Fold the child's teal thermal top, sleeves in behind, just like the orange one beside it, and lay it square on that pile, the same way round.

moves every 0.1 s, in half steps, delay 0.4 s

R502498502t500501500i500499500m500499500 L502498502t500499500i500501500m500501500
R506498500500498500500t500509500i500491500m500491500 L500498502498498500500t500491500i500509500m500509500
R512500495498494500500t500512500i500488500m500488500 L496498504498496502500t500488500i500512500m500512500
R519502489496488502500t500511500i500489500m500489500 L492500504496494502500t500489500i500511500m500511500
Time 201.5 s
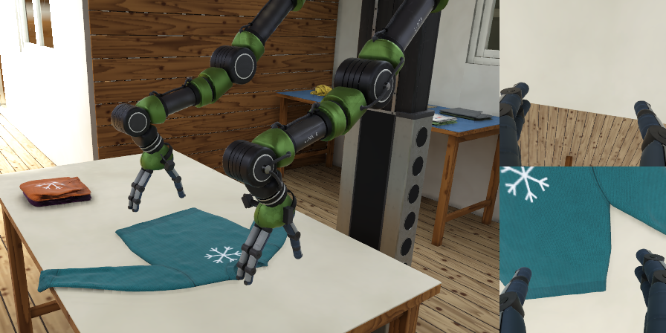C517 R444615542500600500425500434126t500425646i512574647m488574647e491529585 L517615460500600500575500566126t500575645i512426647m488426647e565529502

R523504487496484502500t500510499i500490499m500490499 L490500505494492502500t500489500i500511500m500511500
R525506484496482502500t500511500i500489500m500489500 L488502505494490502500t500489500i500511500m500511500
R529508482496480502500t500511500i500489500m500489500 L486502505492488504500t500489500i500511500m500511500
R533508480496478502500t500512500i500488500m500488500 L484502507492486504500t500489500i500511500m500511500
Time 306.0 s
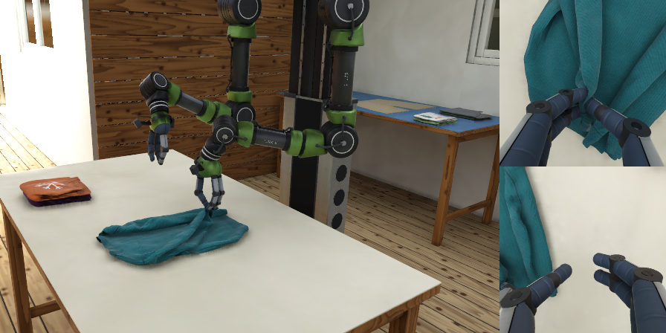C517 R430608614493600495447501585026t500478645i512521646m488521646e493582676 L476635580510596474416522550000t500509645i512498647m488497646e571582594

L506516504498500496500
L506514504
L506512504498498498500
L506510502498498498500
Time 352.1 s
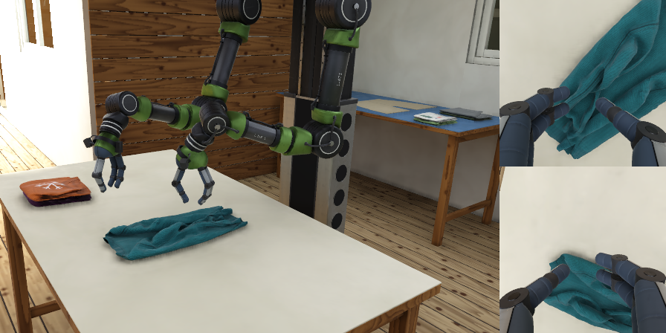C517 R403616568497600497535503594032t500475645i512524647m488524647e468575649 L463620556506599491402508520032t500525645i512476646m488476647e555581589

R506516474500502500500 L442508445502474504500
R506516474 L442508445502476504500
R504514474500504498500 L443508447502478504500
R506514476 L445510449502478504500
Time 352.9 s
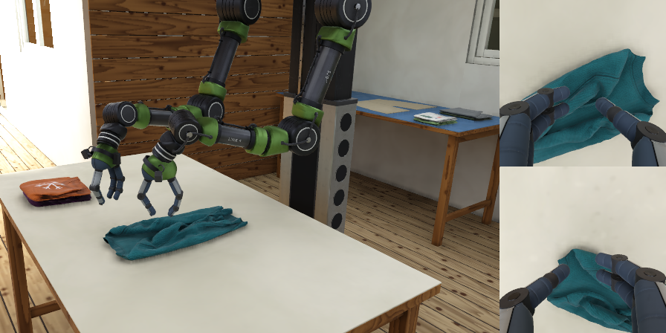C517 R404622559499600499537501593032t500475645i512524647m488524647e465572642 L444622538504600497401503491032t500525645i512476646m488476647e535576579

R505510482 L462510464502486504500
R505508484500502498500 L464510466502486504500
R503508486 L468510470500488502500
R503506490 L472508474500490502500
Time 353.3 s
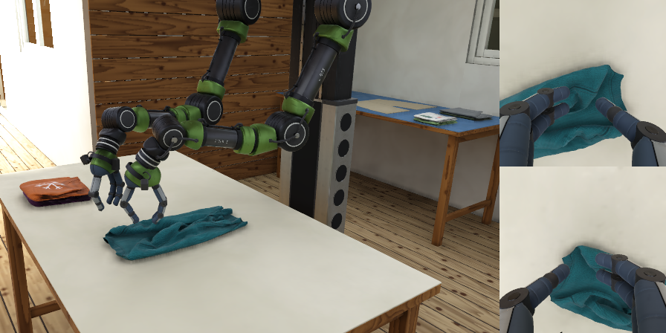C517 R405624555500600500538500592032t500475645i512524647m488524647e465571640 L436624531502600498402502480032t500525645i512476646m488476647e529572575

R504504494 L483506483
hold
R502498500
hold
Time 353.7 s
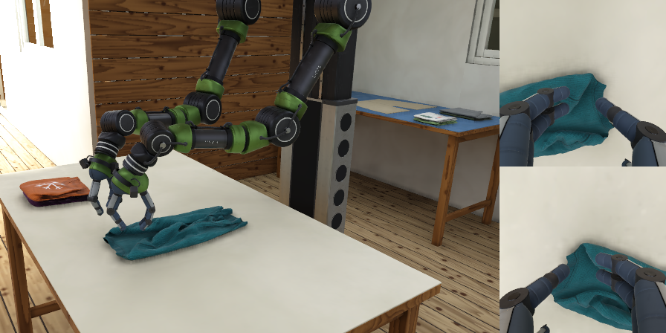C517 R405626552500600500539500592032t500475645i512524647m488524647e464569637 L429627524501600500404501472032t500525645i512476646m488476647e521567570

hold
hold
R500504502 L500502502
R500510502 L500508502
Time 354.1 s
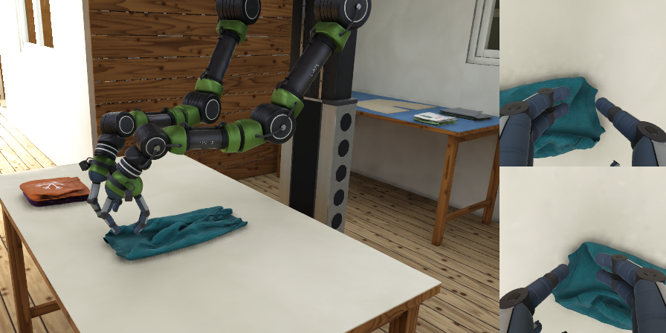C517 R405627551501600500539500592032t500475645i512524647m488524647e464569637 L427627523501600500405501470032t500525645i512476646m488476647e520566569

R498518502502500500500 L500516502502498500500
R498522500 L500522500502498498500
R498526500502500498500 L498526500
R498532502 L498530500502500498500
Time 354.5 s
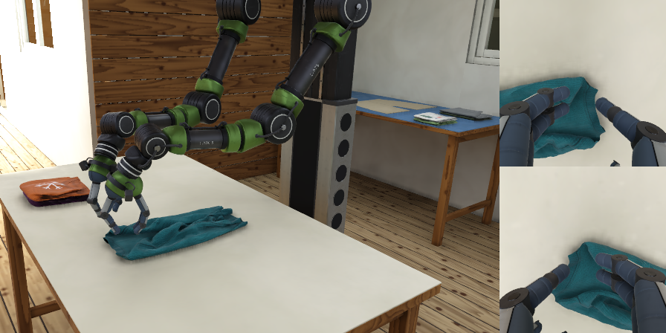C517 R405627551501600500539500592032t500475645i512524647m488524647e464569637 L427628523500600500405500470032t500525645i512476646m488476647e520566569

R496534502502500498500 L498534502
R496536502502500498500 L498534502502500498500
R498534502502500498500 L498534500
R498534502502500498500 L498532500502500498500
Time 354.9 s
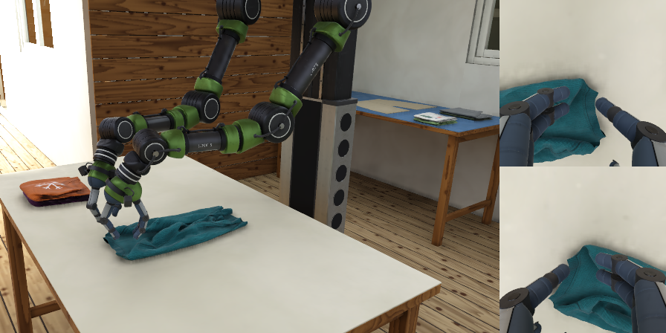C517 R405632551501600501539498592032t500475645i512524647m488524647e463568636 L426632522502600501405502469032t500525645i512476646m488476647e518565568

R498532502 L500532502
R498528502502500498500 L500526500
R498522500 L500522502502500500500
R500516500 L500516502
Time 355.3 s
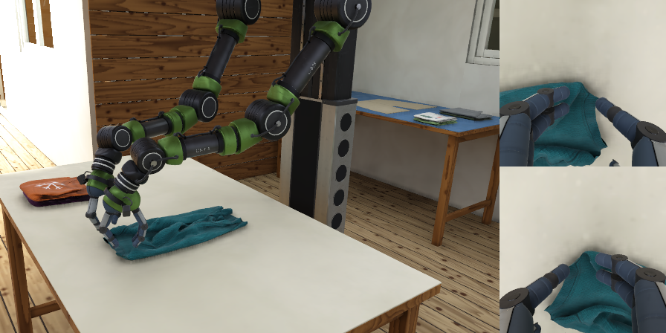C517 R404638551503600502539497592032t500475645i512524647m488524647e461567634 L426639522503600502405504469032t500525645i512476646m488476647e516563567

R500510502
hold
L502500502
hold
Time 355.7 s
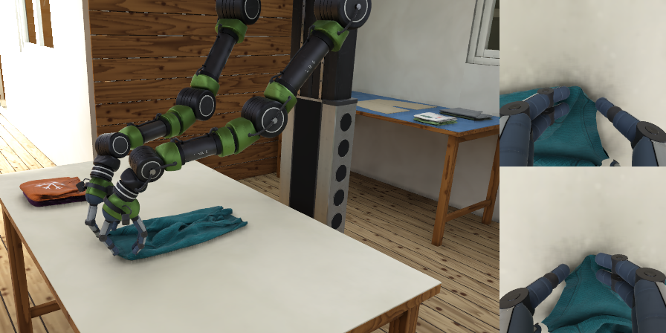C517 R403642551504600503539495592032t500475645i512524647m488524647e460566633 L425643522504600503405504469032t500525645i512476646m488476647e514561566

hold
hold
hold
hold
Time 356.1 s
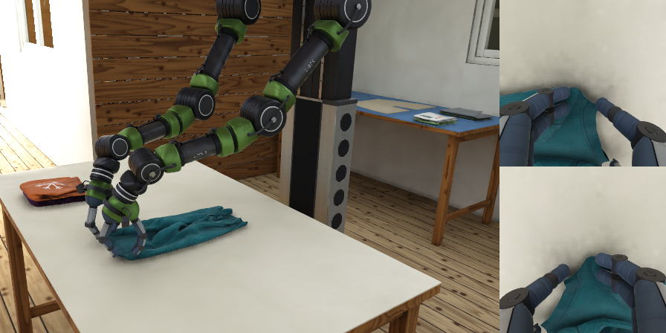C517 R403644551504600503539496592032t500475645i512524647m488524647e459565632 L425644522503600504405504469032t500525645i512476646m488476647e513560565

R504498500
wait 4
R502500502 L502500502
R502502502 L502502502
R502506502 L502504502
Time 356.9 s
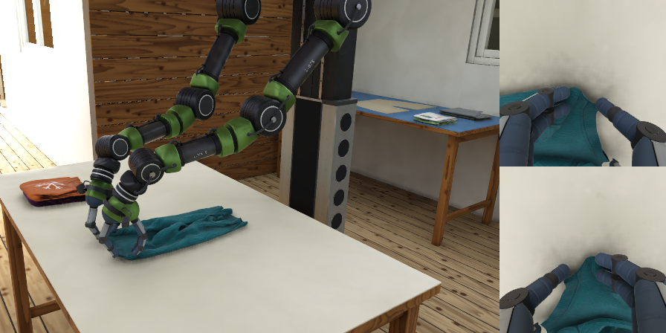C517 R403644551504600503539495592032t500475645i512524647m488524647e459565632 L425644522503600504405504469032t500525645i512476646m488476647e513560565

R502506502 L502504502
R502506502 L502504502
R502504502 L504506502
R502504502 L504506502
R502506502 L504506502
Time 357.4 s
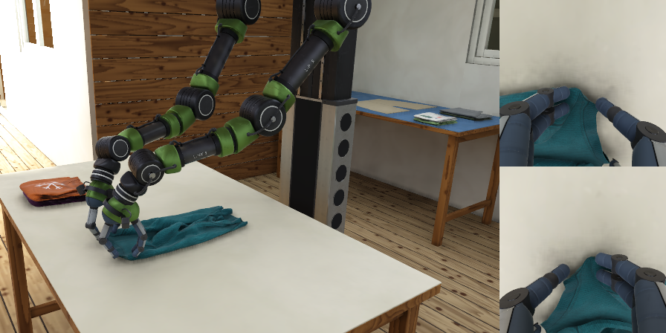C517 R404645551504600503539495592032t500475645i512524647m488524647e459565632 L425645523503600504405504469032t500525645i512476646m488476647e513560565

R502506502 L502504502
R502506502 L502504502i500501500
R502506502
R502506502
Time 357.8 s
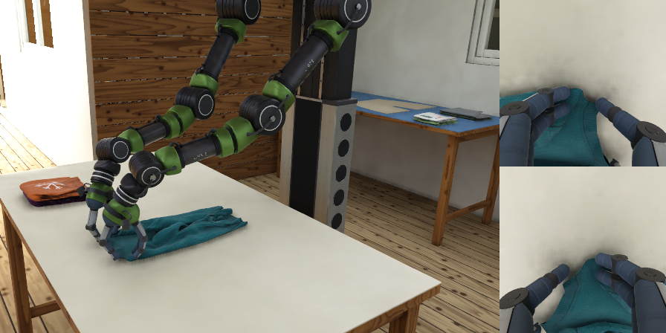C517 R404646551504600503539495592032t500475645i512524647m488524647e459565632 L425646523503600504405504469032t500525645i512476646m488476647e512559565

hold
L502502500
hold
Lm500499500
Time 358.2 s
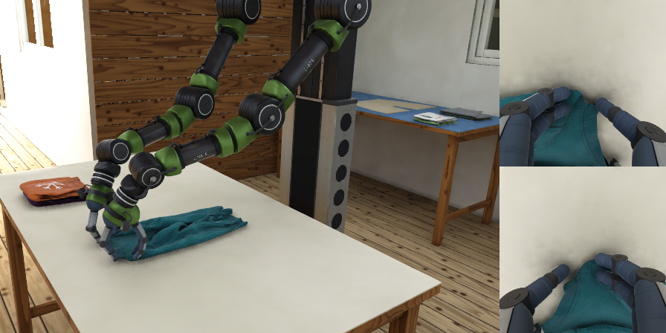C517 R404647551504600503539495592032t500475645i512524647m488524646e458564631 L425646523503600504405504469032t500525645i512476646m488476647e512559565

hold
hold
hold
hold
